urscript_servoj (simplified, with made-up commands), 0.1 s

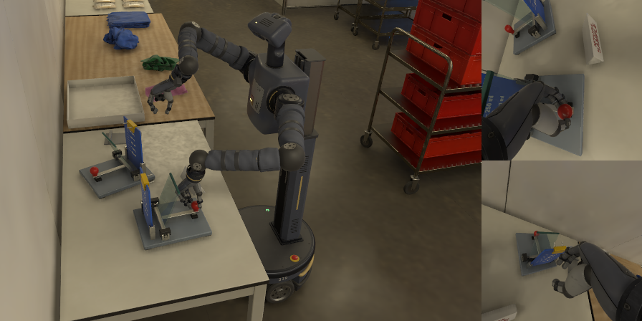R joints 121 3 -100 86 84 -94 104, 537 50 1112, 2 -1 -100, 91 -42 2, 30, tips 15 24 124, 24 69 125, 6 69 125, -10 40 66, -21 39 60. L joints 92 71 -102 101 95 -64 -22, 477 364 875, -22 27 -94, -60 72 34, 26, tips 14 -26 124, 24 -68 126, 5 -66 125, -11 -43 56, -22 -42 51. Torso joints 653. Base. Camera 783 1660 1986, -28 -78 -56, -95 31 5
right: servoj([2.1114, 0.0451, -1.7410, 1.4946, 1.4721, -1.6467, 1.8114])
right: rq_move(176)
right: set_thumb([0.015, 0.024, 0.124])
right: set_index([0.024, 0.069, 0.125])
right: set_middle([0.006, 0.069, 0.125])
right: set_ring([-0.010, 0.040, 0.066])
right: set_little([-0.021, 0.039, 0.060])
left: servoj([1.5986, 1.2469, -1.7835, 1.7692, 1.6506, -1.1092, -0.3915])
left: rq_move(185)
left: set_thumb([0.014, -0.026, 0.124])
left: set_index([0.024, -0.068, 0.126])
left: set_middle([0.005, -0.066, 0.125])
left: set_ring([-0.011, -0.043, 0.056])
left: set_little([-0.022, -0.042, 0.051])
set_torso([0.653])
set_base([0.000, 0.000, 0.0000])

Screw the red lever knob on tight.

right: servoj([2.1145, 0.0457, -1.7387, 1.4953, 1.4742, -1.6491, 1.8111])
right: set_thumb([0.015, 0.025, 0.124])
right: set_middle([0.006, 0.070, 0.125])
left: servoj([1.5954, 1.2063, -1.7762, 1.7112, 1.7881, -1.2035, -0.9092])
left: rq_move(224)
left: set_thumb([0.019, -0.056, 0.114])
left: set_index([0.022, -0.050, 0.120])
left: set_middle([0.005, -0.054, 0.120])
left: set_ring([-0.011, -0.043, 0.055])
left: set_little([-0.021, -0.041, 0.052])
set_torso([0.652])
set_base([0.000, 0.000, 0.0006])
